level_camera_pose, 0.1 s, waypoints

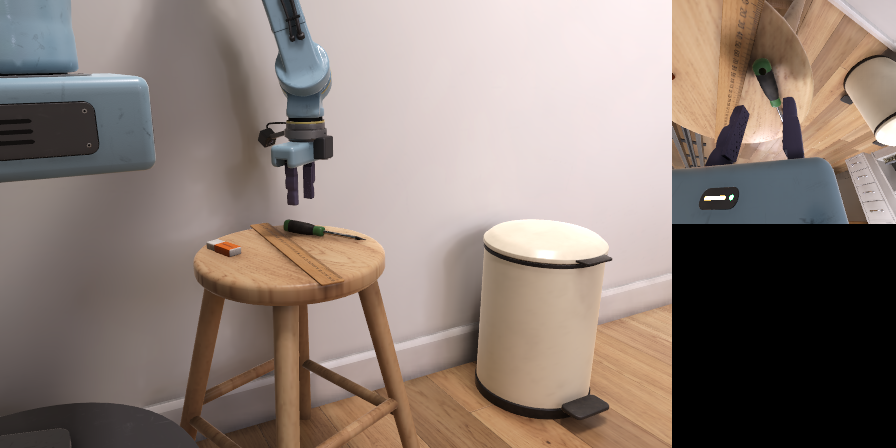R -51 205 914, 0 100 0, 44 0 90, 42. Base. Camera 722, 0 28 96, 100 1 0
R487551479500600500544500590042 B500500500

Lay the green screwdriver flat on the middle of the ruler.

R487554478500600500544500590042
